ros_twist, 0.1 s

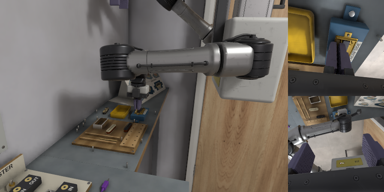R 500 30 487, 0 0 -100, 0 -100 0, 94. L 423 4 44, 0 4 -100, -100 1 0, 4. Base. Camera 211 849 381, 20 -93 -31, -97 -22 3

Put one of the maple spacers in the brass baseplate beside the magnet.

right_twist: {linear: {x: 0.000, y: 0.000, z: 0.000}, angular: {x: 0.00, y: 0.00, z: 0.00}}
right_gripper: {position: 0.094}
left_twist: {linear: {x: 0.004, y: 0.002, z: 0.003}, angular: {x: -0.18, y: 0.05, z: 0.00}}
left_gripper: {position: 0.005}
cmd_vel: {linear: {x: 0.000, y: 0.000}, angular: {z: 0.00}}
